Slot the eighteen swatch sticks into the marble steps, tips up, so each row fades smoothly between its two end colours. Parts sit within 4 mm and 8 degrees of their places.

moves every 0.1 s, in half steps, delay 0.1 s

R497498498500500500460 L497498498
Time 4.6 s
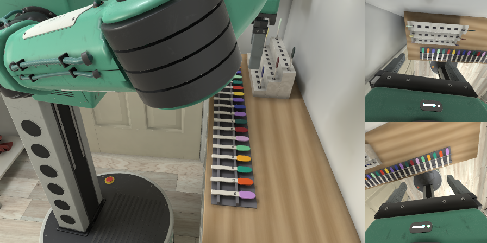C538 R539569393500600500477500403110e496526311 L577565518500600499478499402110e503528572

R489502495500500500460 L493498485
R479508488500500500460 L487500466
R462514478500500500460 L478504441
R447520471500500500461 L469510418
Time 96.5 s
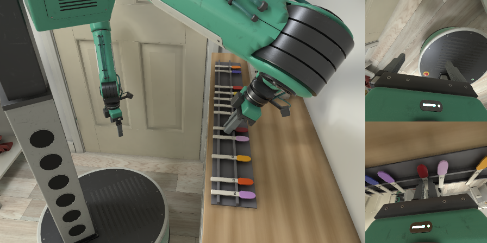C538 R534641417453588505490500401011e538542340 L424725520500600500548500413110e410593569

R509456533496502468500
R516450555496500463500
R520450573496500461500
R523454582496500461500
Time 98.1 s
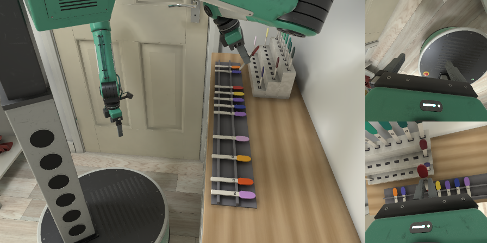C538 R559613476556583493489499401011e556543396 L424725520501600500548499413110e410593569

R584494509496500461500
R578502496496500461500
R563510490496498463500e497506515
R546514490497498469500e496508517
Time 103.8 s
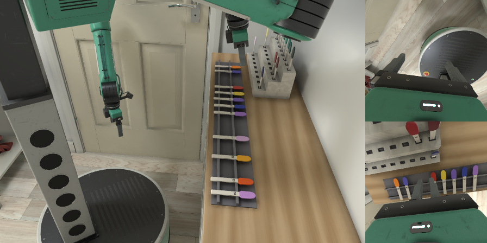C538 R555619481524597497489499401019e556545393 L424725520501600500548499413110e410593569

R459528486504500539500
R464532485504502539500
R469536486504502539500
R473536486504500539500
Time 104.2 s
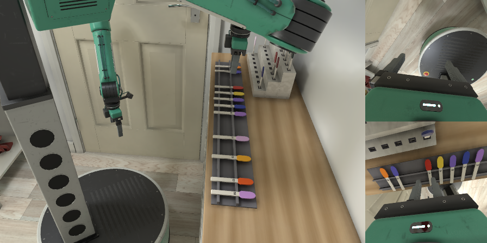C538 R545626478492600501489500401027e554549388 L424725520501600500548500413110e410593569

R477534487504500539500
R484530491505500538500
R489526495506500533500
R492520497505500525500
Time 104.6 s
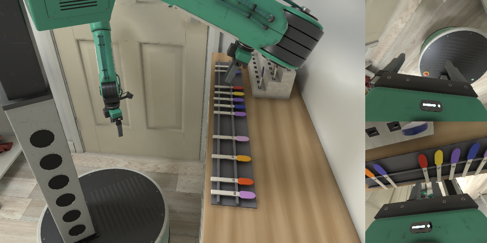C538 R541633476464593504489500401027e551556385 L424725520501600500548500413110e410593569

R497512498502500518500
R498504499500500510500
hold
hold
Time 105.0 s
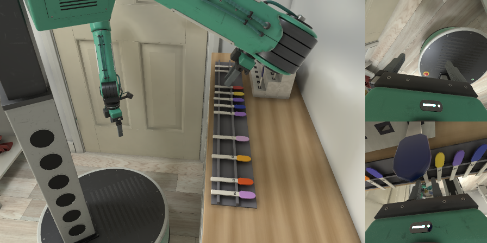C538 R541636476454588505489500401027e549559386 L424725520501600500548499413110e410593569

R498498499500500500500
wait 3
R496512499500498500500
R496522499
R498526499
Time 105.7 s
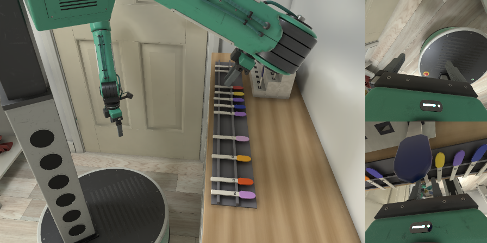C538 R541637476453588505489500401027e549560387 L424725520501600500548500413110e410593569

R501522498
R498514499
R498506499
R498502499e504496505
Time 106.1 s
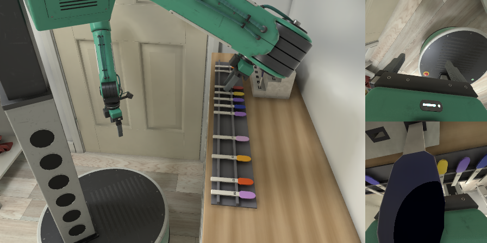C538 R541641476453588505489500401027e548562388 L424725520501600500548499413110e410593569

hold
hold
R498498499500500500481
hold
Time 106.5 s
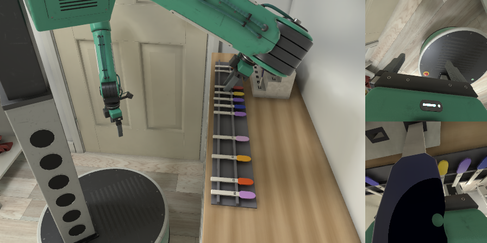C538 R541642476453588505489500401027e548562388 L424725520501600500548499413110e410593569

hold
hold
R500496500499500497500
R500486500499500487496
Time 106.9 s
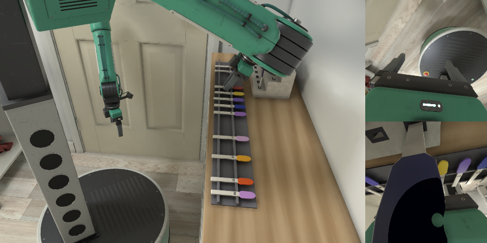C538 R541642476453588505489500401011e548562388 L424725520501600500548499413110e410593569

R502474501498500474500
R505462503497500466500
R510452510496500463500
R515446517495500462500
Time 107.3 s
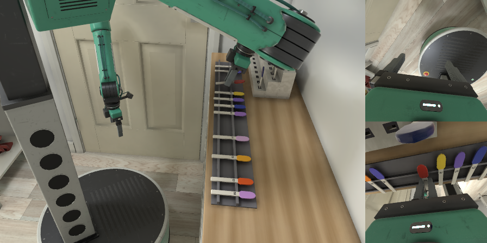C538 R542636477471596503489500401011e550557387 L424725520501600500548500413110e410593569

R520444521496500461500
R523448526496500461500
R528450527496500461500
R529454528496500461500e512468545
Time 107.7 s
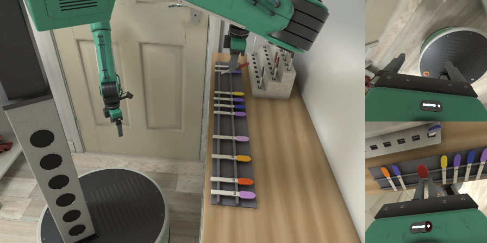C538 R547625482499600500489500401011e554550391 L424725520501600500548499413110e410593569

R532456527496500461500e511468547
R538458526496500461500e509470547
R543462522496500461500
R549468517496500461500
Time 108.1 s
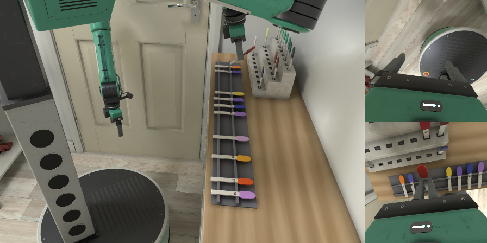C538 R555616488528596497490500401011e556544400 L424725520501600500548499413110e410593569

R554474510496500461500
R557480506496500461500
R560488498496500461500e501488523
R562494495496500461500e500492522
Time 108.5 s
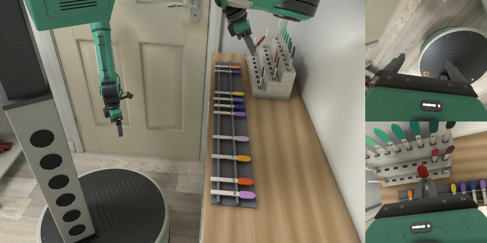C538 R566612490553584494489499401011e557540406 L424725520501600500548499413110e410593569

R561498493496500461500e498498520
R555506492496500461500e495506521
R546510493496500461500e493514524
R536510493498500464500e492516526
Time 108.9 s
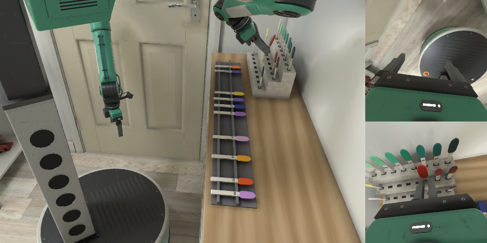C538 R578612489573568491489499401011e557539410 L424725520501600500548499413110e410593569

R525512495497500469500e491518523
R514510497499500477500e492514521
R507508497499500484500
R502504497
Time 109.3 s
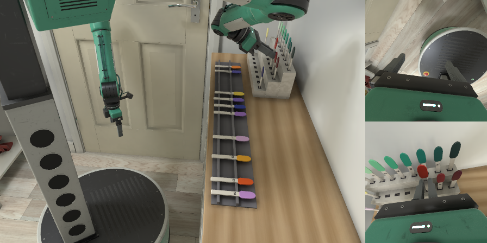C538 R584615489587549490489499401011e555543415 L424725520501600500548499413110e410593569

R498506496
hold
hold
hold
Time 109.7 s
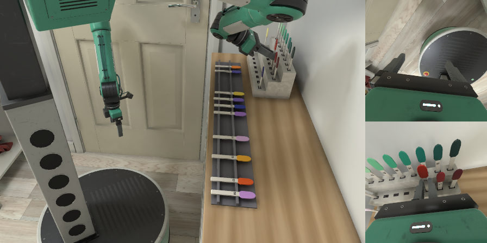C538 R584616489588547490489499401011e554544416 L424725520501600500548499413110e410593569

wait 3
R501502498
R501506498
R499510497
R499512497
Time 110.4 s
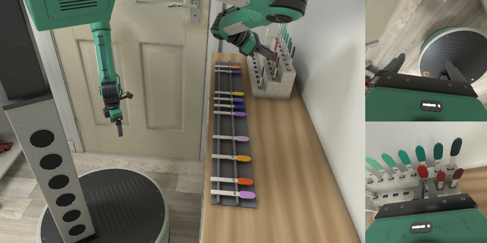C538 R584617489588547490489499401011e554544416 L424725520501600500548499413110e410593569

R498518499
R498524499
R498524499
R499516497
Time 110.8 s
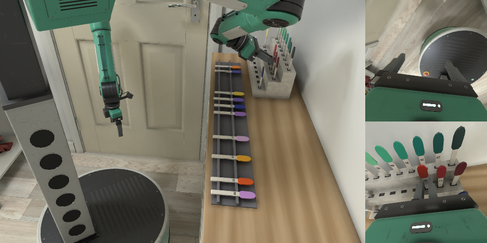C538 R584622489588547490489499401011e553547416 L424725520501600500548499413110e410593569

R498506499
hold
hold
hold
R499498497500500500516
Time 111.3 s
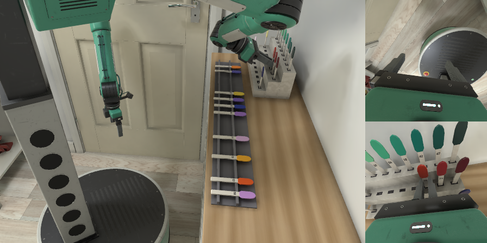C538 R584623489588547490489499401011e553548417 L424725520501600500548499413110e410593569

hold
hold
hold
R488494499502500504500e502492504
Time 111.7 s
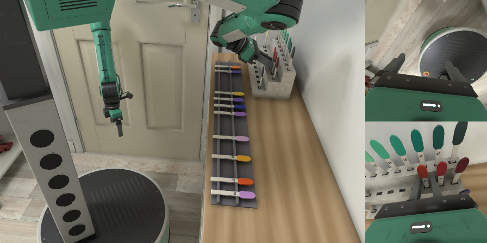C538 R584623489588547490489499401027e553548417 L424725520501600500548499413110e410593569

R470486501503500514500
R445478506501500523500
R421474506502500528500
R406478495504500529500e505494486
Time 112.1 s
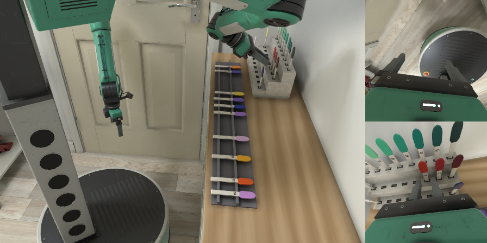C538 R576620490582557491489499401027e554546416 L424725520501600500548499413110e410593569

R402486476504502529500e505498475
R413496447503502531500e507502449
R432504416503500531500e509500416
R450508397503500531500e508494394
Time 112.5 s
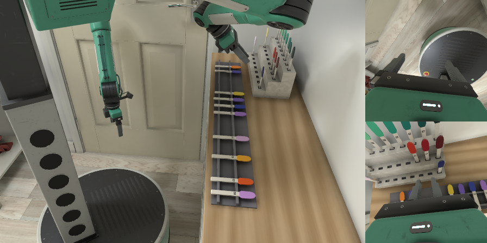C538 R557618483567574492489499401027e555546409 L424725520501600500548499413110e410593569

R460510389504500532500e503490380
R465510388504502532500e496486376
R467512387503500531500e488482373
R468512388503500531500e480478371
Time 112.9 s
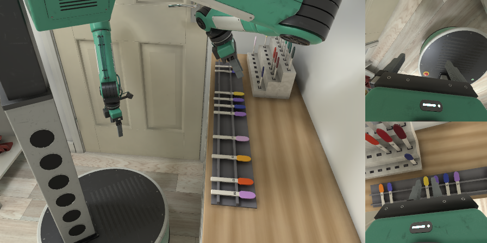C538 R549620461548587495489500401027e555544385 L424725520501600500548499413110e410593569

R471512387503500531500e471472370
R474512387503502531500e461470373
R474510387503500531500e452466376
R474510387503500531500e444462381
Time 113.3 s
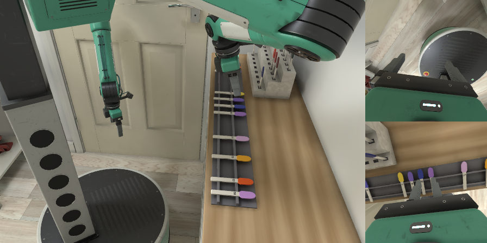C538 R543623437527596497489500401027e549538358 L424725520501600500548500413110e410593569

R474510390504500529500e438458386
R476512391504500529500
R476512391503500531500
R475512388503500531500
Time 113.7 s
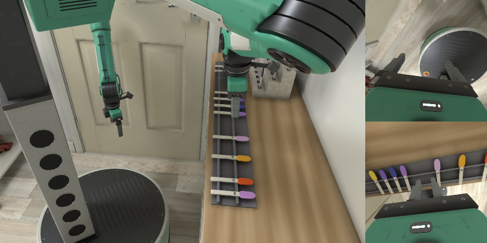C538 R538625414505600500489500401027e536530334 L424725520501600500548500413110e410593569

R477512389503500531500
R477516389501500530500
R474518390501500530500
R475518395503500531500
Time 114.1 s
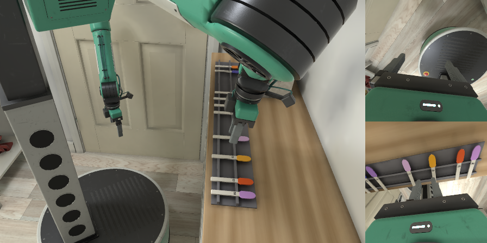C538 R533628393486599502489500401027e521523318 L424725520501600500548500413110e410593569

R477518406504500529500
R481518421502500528500
R485518441502498526500
R489516460502498521500
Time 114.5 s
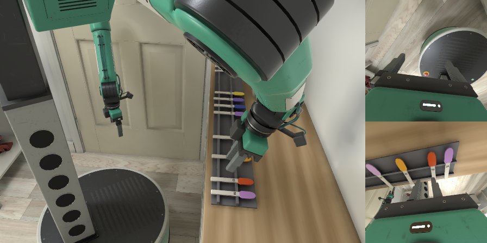C538 R529633371462592505488500401027e512519312 L424725520501600500548500413110e410593569

R493514478501500516500
R497508491
hold
hold
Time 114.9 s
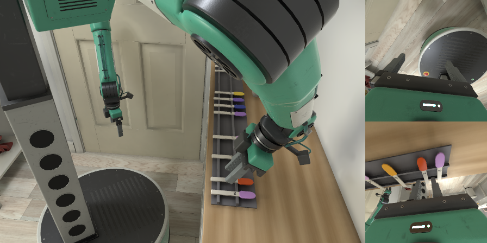C538 R528635367454588506488500401027e514520313 L425725520500600500548500413110e410593569

hold
R497498501
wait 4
R496498502
hold
hold
hold
